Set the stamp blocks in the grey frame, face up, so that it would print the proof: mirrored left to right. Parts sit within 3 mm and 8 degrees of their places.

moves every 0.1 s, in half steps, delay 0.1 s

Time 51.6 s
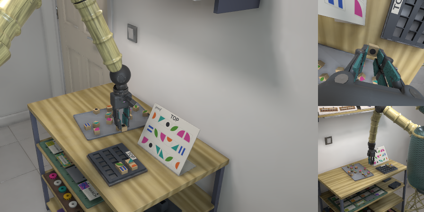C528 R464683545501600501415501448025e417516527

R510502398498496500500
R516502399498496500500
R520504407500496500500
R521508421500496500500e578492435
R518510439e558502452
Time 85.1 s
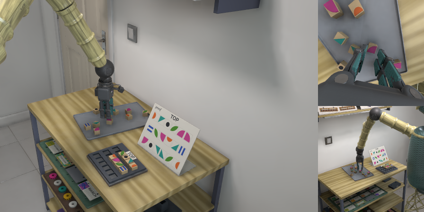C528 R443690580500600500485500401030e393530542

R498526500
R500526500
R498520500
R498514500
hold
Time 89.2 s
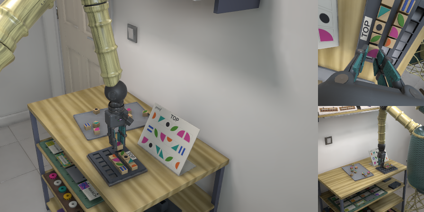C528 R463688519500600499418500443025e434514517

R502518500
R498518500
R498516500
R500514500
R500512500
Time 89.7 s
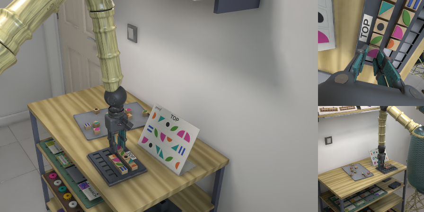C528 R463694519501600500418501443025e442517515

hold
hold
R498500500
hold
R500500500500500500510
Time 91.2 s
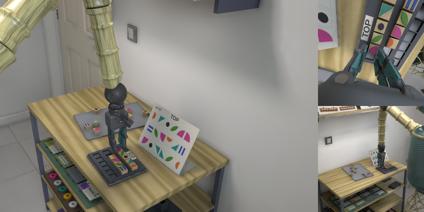C528 R463689520500600501417501444030e435514517

R499486578e404520562
R500496596e406534566
R502500602e414542561
R502498604500502500500e426542551
R502500604e436544542
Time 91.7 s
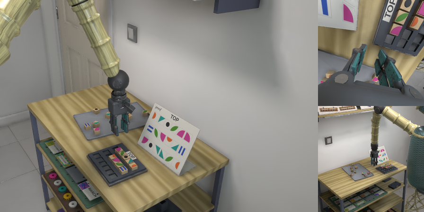C528 R463686542500600500417500444034e410520532

R502500602e445544536
R502500604e453542532
R500498604502502500500e461546529
R500500602e467546527
R502500602e479544523
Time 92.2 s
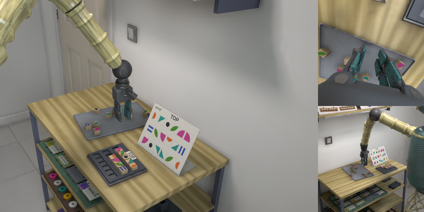C528 R464686571500600500417500445034e395533543

R502500604e505534514
R504500598502502500500e512534512
R505502590e505540514
R501508578e501546516
R500512562e505542514
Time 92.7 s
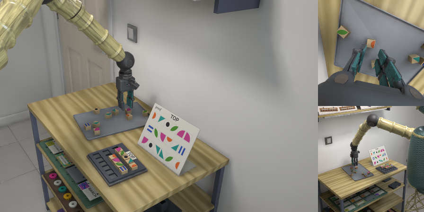C528 R465686598500600500416500446034e393545548

R500514542e506532510
R501512522e504520506
R502510510e504514504
R500508502e504508502
R500506500e502502500
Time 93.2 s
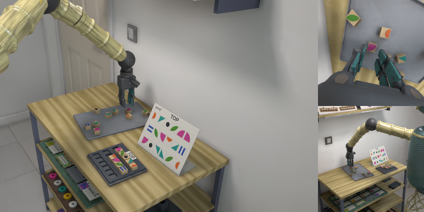C528 R465689609500600500416500446034e394553551

R500502500e502500500
hold
hold
R500508500500502500500
R502518500
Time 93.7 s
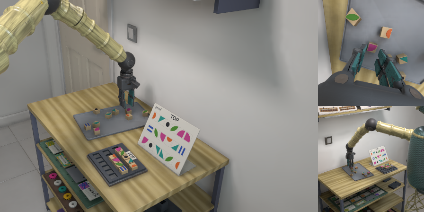C528 R465690609500600500416500446034e394554551

R502526500
R500526500
R498520500
R500512502
R500506500
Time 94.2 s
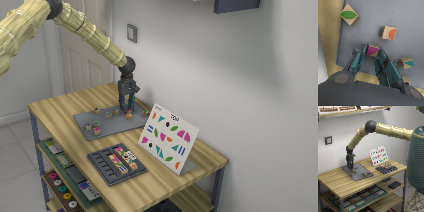C528 R465696609500600500415500447034e395559552

hold
hold
R498498500500500500481
hold
hold
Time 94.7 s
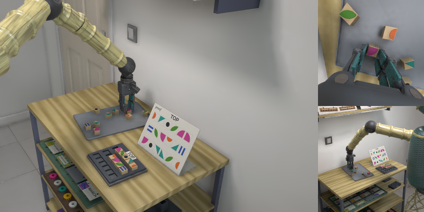C528 R465697609500600500415500447029e395559552

R500500500
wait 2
R500490500
R500478500
R500464498e494474494
R498456492e494464492
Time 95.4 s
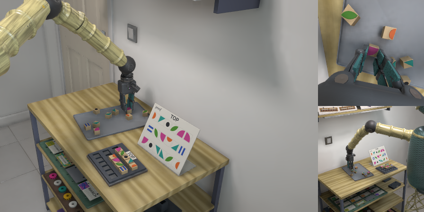C528 R465695609500600500415500447025e395558552

R499454476e490454488
R498456458e489446484
R497470430498500500500e493442480
R497482408e499440478
R496492396e509442476
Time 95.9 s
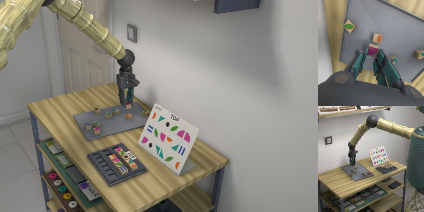C528 R465684600500600501415501447025e393544548

R498496394e515446475
R496500392498498500500e523448473
R498500392
R496502390
R498500392e547452464
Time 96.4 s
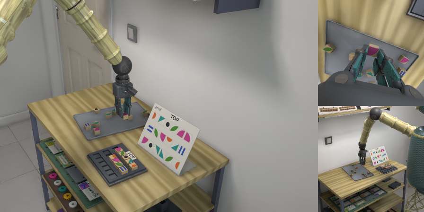C528 R464683570500600500416501446025e398529540

R498500390500498500500
R498500390
R496500390e566460449
R496498394e572462443
R496500390498498500500e584464435
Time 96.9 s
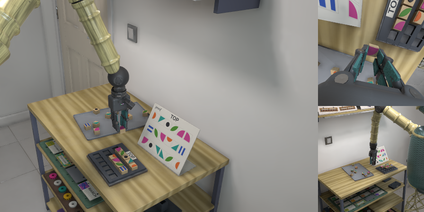C528 R463683540501600501416501445025e415515528

R498500392e591468426
R498500392e597472416
R496500392e599478408
R496500392e600484398
R496502394
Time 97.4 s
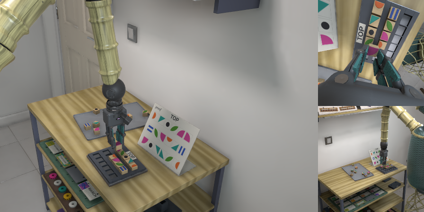C528 R462683511500600501417501444025e443507504

R498506404498498500500
R499508416
R498510436e554512434
R496512456e538516457
R499512476e525516477
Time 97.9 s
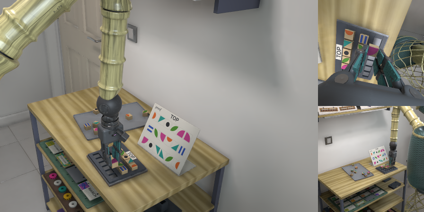C528 R461685486500600500418500443025e466507477

R500512490e518514489
R500508498e510510498
R498504500e506506500
R498502500e504504500
Re502502498
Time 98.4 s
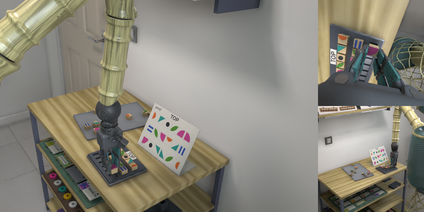C528 R461688483500600500418500443025e471510473

hold
hold
hold
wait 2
R498506502
R498514502500498500500
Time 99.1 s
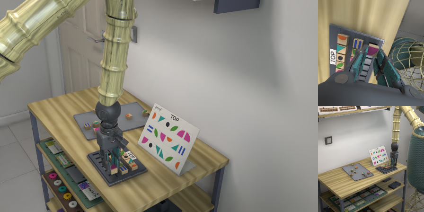C528 R461688483500600500418500443025e471511473

R500518500
R500520500
R500518500
R498516500
R498514500
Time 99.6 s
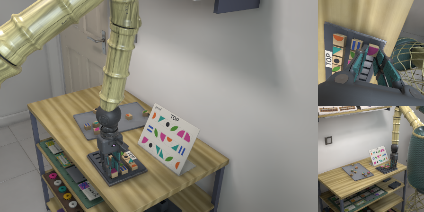C528 R461693483500600500418500443025e476516472

R498512500
hold
hold
hold
hold
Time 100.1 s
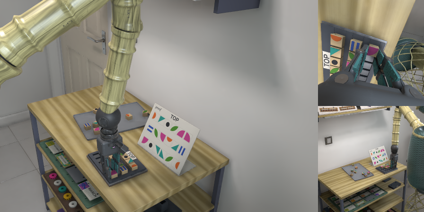C528 R461695483501600500418500443025e478518472

hold
R498502500500500502510
R498502500500500500505
R500500500
R500494500
R498488500
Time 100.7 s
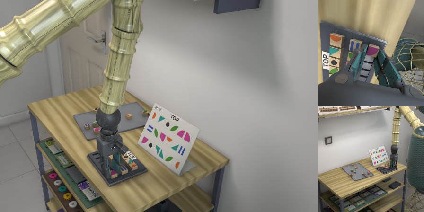C528 R461695483500600500418500443030e478519472

R498484502
R498474504500498500500
R496464510500494500500
R493464532500482500500
R490472554500470500504
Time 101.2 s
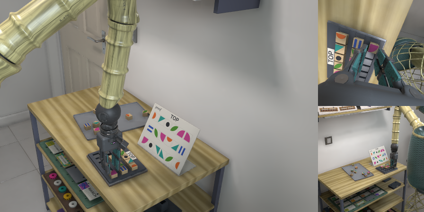C528 R461689484500600500419500441030e472512474

R485486577500458500500
R481494593500448500500
R482498597500444500500
R480498599500442500500
R480500601500442500500
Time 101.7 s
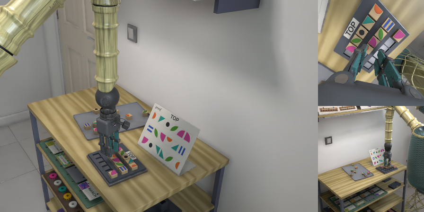C528 R457685505500600500450500413033e450508498

R482500601500444500500
R482498599500444500500
R482498599502444500500e428512555
R482498597502444500500e430516551
R482498599502442500500e430520549
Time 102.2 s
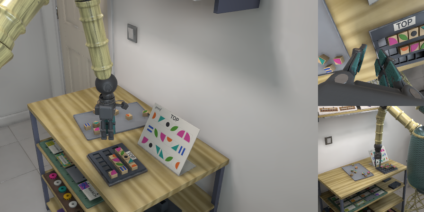C528 R452685532500600499503499400034e426511519

R482500599500444500500e434522545
R482500601500444500500e434526543
R482498599502442500500e443526536
R482498597502442500500e451526532
R482500597502444500500e455530530
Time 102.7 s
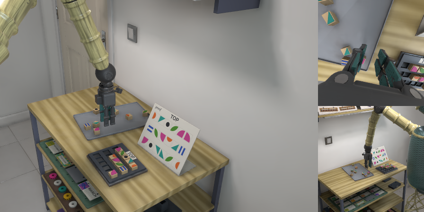C528 R447685560500600499555500416034e407518532

R482502595502446500500e469530525
R483504589502450498500e485528519
R487508577502456498500e485530521
R490510556500468500500e481532521
R494512540500478500500e489526516
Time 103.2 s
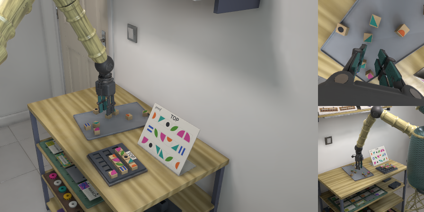C528 R442687585500600500588500453034e398527539

R495514522502488500500e500516508
R498512510502494500500e504510504
R500510500e504506502
R500504500
hold
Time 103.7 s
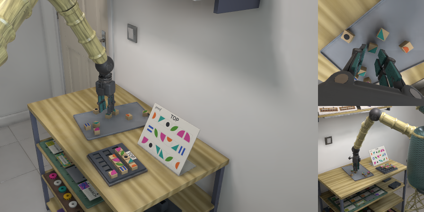C528 R441690591500600500593500464034e396532542

R500500500
hold
hold
R500506498
R500514496500498500500
R500518498
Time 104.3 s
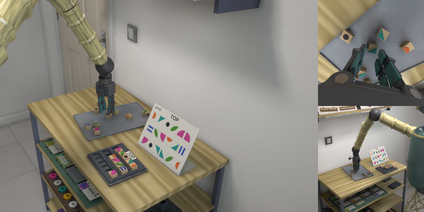C528 R441691590500600500593500464034e397532542

R500520498
R498520498
R498518500
R500514500
R500508500
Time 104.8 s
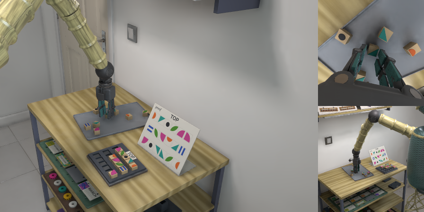C528 R441696590500600500593500464034e398536544

R500504500
hold
R500500500500500500481
hold
hold
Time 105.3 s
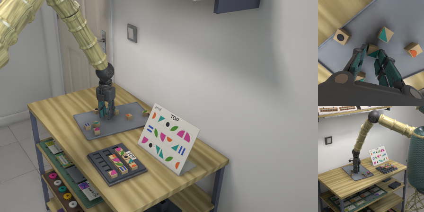C528 R441697590500600500593500464026e398537544

hold
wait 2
R498490498
R498478498
R500464498
R502456496500502500500
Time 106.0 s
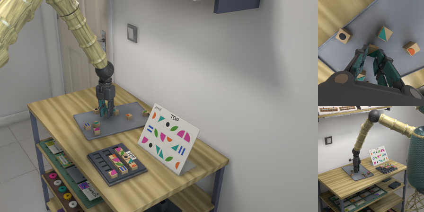C528 R441694590500600500593500464025e398535544

R501454486500512500500
R503456472500524500500e491460480
R506470454500538500500e495464482
R510482438500550502500
R511494430500556502500
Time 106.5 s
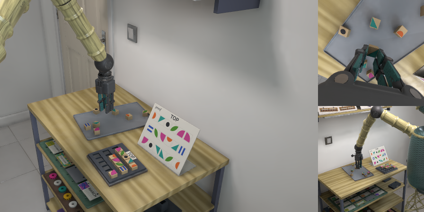C528 R442684582500600501583500444025e395525539

R511498428498558500500
R509500428498558500500
R511500428500558500500
R513500427500558500500e514484487
R511500426498558502500e514486487
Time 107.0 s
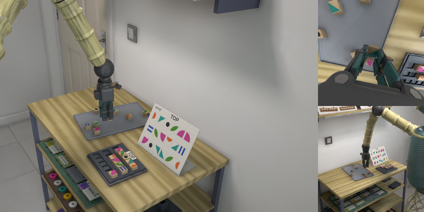C528 R446683562500600501541501409025e395520536

R509500426498558502500e514488489
R509500428500558500500e516488489
R511500428500560500500e522486487
R511500428498558500500e526488487
R511500426498558500500e527488485
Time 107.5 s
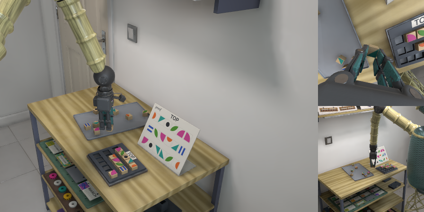C528 R449683542500600501484501401025e401516532

R511500428500558500500
R511500428500558500500
R511500430500556500500
R510504436498552500500
R508508444498546500500e547498480
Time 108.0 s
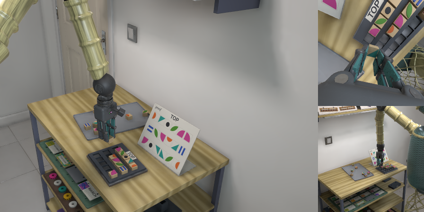C528 R452684522500600501435501424025e413512526

R504512456498534500500e551500478
R503512468500524500500e541504484
R503512482500514500500e526506493
R500510494500506500500
R498508498
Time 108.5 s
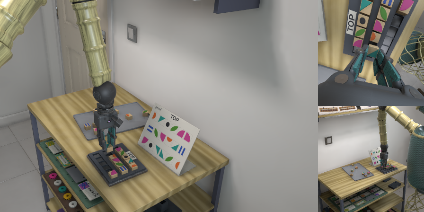C528 R453687513500600500418500442025e424512521

R500504500
hold
hold
hold
hold
hold
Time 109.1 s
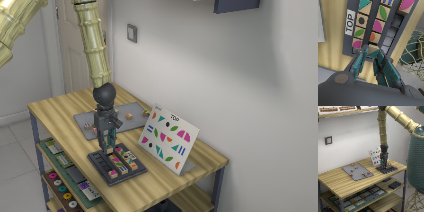C528 R453688513500600500418500443025e426513521

hold
R502506500
R504514500
R504518500
R500518500
R498518500
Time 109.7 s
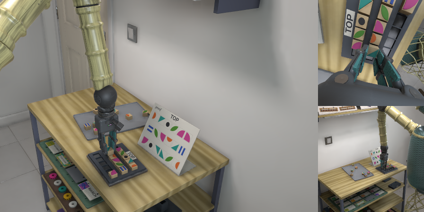C528 R454691513500600500418500443025e428515522

R500516500
R500514502
R500512500
hold
R498502500
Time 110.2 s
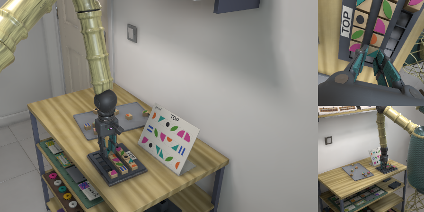C528 R454695513500600500418500443025e428520525

R498500500
hold
R500500500500502500510
R500498500500502500505
hold
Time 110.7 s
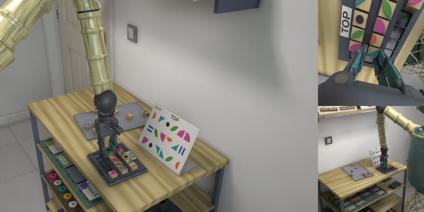C528 R454695513500600500418500443035e428520525

R498496500
R498496500
R500490500
R500484500
R498474502
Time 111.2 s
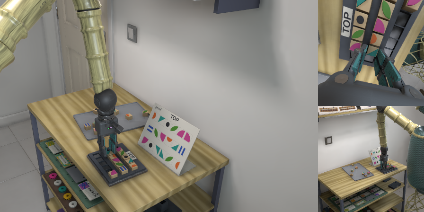C528 R454693513500600500418500443030e429519524

R496466510500498500500
R491466530500496500500
R482476551500496500504
R473486573500494500500
R467496587500494500500
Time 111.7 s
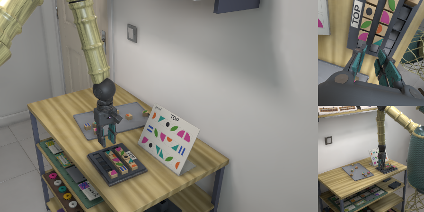C528 R451686521500600500419500441034e419513524

R468500595500494500500
R468500595500492500500e403528540
R468498593500492500500e447514518
R468498595502494500500e472506507
R468500597502494500500e476508507
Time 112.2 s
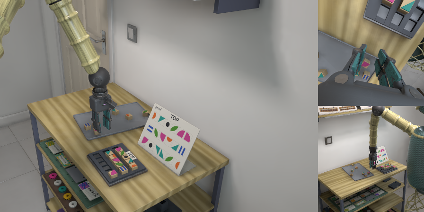C528 R442686547500600499423500436034e392519536

R468500595500492502500e484510507
R468498595502492500500e484512509
R470498593502494500500e484514511
R470498593502494500500e475522515
R468500595502492500500e475526515
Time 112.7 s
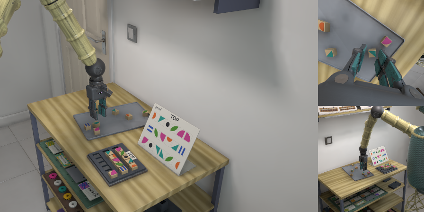C528 R434685573500600500427500431034e385523539

R468500593500492500500e481526515
R469500591500494500500e481530517
R471504585502494500500e493528514
R475510571502494500500e501528514
R484510555
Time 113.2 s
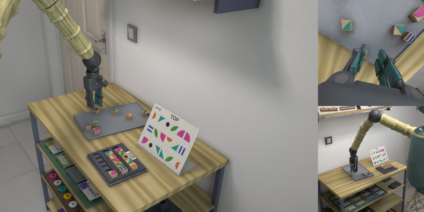C528 R425686598500600499432500427034e378531543

R487512539502498502500
R491512520502498502500
R496512508
R500510502
R500506500
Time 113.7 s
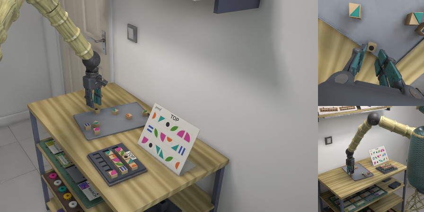C528 R423690605499600500434500425034e378537546

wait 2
R500498500
hold
R500500500
R500508502
R500518504500498498500
